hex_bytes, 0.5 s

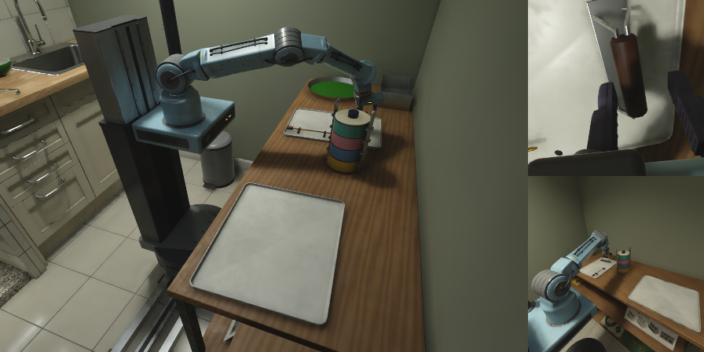R 414 579 1175, 24 96 17, 96 -21 -17, 40. Camera 659, 0 61 79, 100 0 0

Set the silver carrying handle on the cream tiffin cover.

7FF82C8DC800800800728
